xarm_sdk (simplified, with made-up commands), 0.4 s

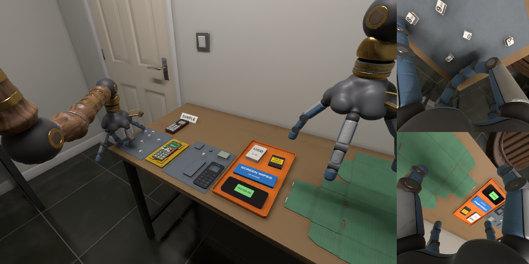R 624 -266 1045, 0 0 -100, 0 100 0, 195, tips 0 -110 179, 109 0 179, 0 109 179, -109 0 179. L 476 539 810, 0 0 -100, 18 -98 0, 7, tips 0 13 163, 143 0 160, 0 -13 163, -143 0 160. Base. Camera 105 -255 1358, 64 55 -53, 63 -78 -5
right.set_servo_cartesian([623.6, -266.2, 1044.8, 180.0, -0.1, 180.0])
right.set_gripper_position(850)
right.move_thumb(0.0, -109.6, 178.9)
right.move_index(109.4, 0.0, 179.0)
right.move_middle(0.0, 109.4, 179.0)
right.move_ring(-109.4, 0.0, 179.0)
left.set_servo_cartesian([475.8, 539.3, 810.4, 180.0, 0.0, 10.7])
left.set_gripper_position(29)
left.move_thumb(0.0, 13.5, 162.6)
left.move_index(143.1, -0.1, 160.3)
left.move_middle(0.1, -12.9, 162.9)
left.move_ring(-143.1, 0.0, 160.3)
base.move(0.0, 0.0, 0.0)

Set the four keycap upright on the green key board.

right.set_servo_cartesian([623.6, -266.2, 1044.9, 180.0, -0.1, 180.0])
left.set_servo_cartesian([476.8, 536.2, 835.5, 180.0, 0.0, 8.2])
left.set_gripper_position(24)
left.move_thumb(0.0, 12.9, 162.1)
left.move_index(142.9, -0.1, 159.4)
left.move_middle(0.1, -12.3, 162.4)
left.move_ring(-143.0, 0.0, 160.4)
base.move(0.0, -0.1, 0.0)
